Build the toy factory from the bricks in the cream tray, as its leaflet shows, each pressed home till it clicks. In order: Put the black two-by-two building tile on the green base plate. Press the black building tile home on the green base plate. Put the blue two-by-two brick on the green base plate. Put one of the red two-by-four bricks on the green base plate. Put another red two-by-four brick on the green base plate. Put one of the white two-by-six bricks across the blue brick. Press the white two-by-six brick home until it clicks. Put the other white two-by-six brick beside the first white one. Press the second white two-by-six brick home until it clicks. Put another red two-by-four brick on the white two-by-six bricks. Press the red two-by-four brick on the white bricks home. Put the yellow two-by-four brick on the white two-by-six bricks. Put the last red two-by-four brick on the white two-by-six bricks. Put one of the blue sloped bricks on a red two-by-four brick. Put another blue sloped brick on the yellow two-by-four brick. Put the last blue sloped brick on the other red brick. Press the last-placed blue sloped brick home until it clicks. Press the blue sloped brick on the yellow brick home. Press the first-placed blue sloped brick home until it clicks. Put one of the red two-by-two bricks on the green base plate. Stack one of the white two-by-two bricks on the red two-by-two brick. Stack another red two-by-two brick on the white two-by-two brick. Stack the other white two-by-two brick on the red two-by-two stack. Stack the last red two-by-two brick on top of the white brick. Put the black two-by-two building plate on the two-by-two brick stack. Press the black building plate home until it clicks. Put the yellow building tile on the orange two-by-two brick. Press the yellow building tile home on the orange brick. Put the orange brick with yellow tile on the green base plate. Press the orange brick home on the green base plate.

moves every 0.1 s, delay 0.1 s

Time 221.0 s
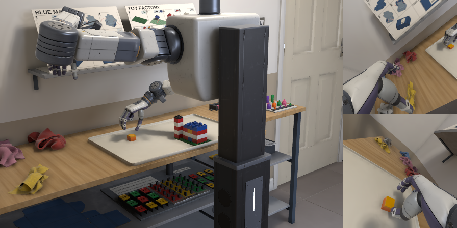C516 R450651724474595484419469450050t515514624i524579626m507580625r490540566l479539560e551587717 L407568623500600500559500419096t515512623i521394624m504394625r487393622l472396602e427530521

R501503498500492501500
hold
hold
hold
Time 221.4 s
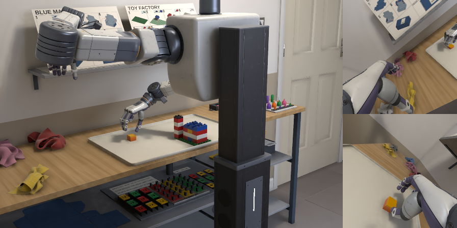C516 R450652723474595482423468445050t515514624i524579626m507580625r490540566l479539560e548587715 L407568623500600500559500419096t515512623i521394624m504394625r487393622l472396602e427530521

R500513500t500505500i500495500m500495500
R500525500
R501523499t500505500i500494500m500495500
R500512500t500504500i500494500m500495500
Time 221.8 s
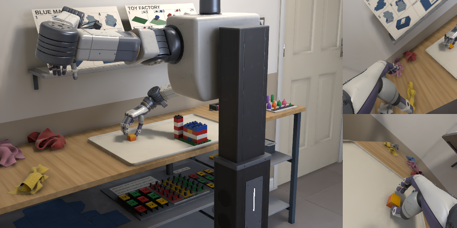C516 R450659723474595481423468445041t515519624i524574626m506575625r490540566l479539560e544589712 L407568623500600500559500419096t515512623i521394624m504394625r487393622l472396602e427530521

R500505500t500504500i500494500m500495500
Rt500504500i500494500m500495500
Rt500504500i500494500m500495500
Rt499500500i500498500m500495500
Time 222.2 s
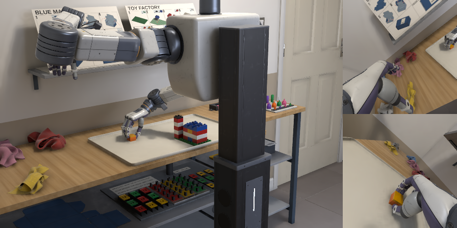C516 R450660723474595482423468445031t515522625i524568626m506569625r490540566l479539560e543590711 L407568623500600500559500419096t515512623i521394624m504394625r487393622l472396602e427530521

Rt500501500i500497500m500499500
Rt500507499i500495499m500498499l500500499
R501500501t501512497i499493498m500496498r500500497l501500498
R500497501t501515497i499492498m499494498l501500497
R500488500r500500497
